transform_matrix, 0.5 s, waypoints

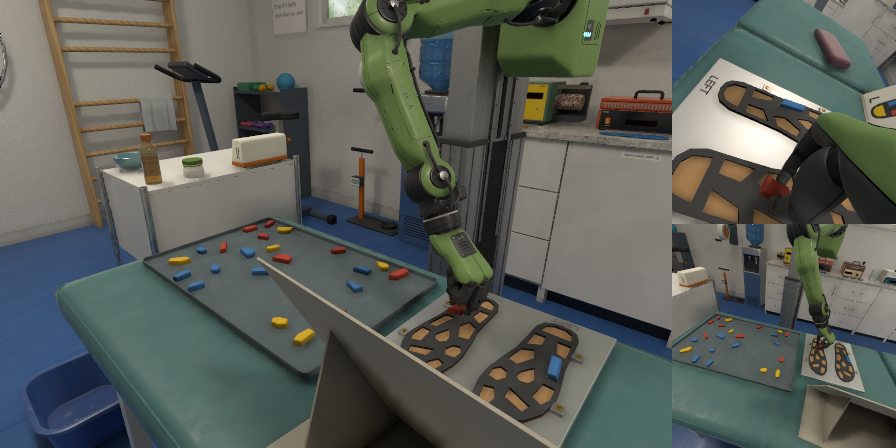R 222 -484 60, -14 5 -99, 99 -5 -14, 5, tips 15 31 124, 16 59 125, 7 44 64, -10 42 56. Base. Camera 597 -1016 452, -76 54 -36, 58 81 -2
matrix: 0.058 0.988 -0.140 0.222 0.997 -0.051 0.053 -0.484 0.045 -0.143 -0.989 0.060; gripper: 0.005; thumb: 0.015 0.031 0.124; index: 0.016 0.059 0.125; middle: 0.007 0.044 0.064; ring: -0.010 0.042 0.056
base: 0.000 0.000 0.000

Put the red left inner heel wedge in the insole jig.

matrix: 0.058 0.988 -0.141 0.222 0.997 -0.051 0.053 -0.484 0.045 -0.144 -0.989 0.059; gripper: 0.000; thumb: 0.016 0.044 0.121; index: 0.018 0.048 0.122; middle: 0.007 0.044 0.063
base: 0.000 0.000 0.216
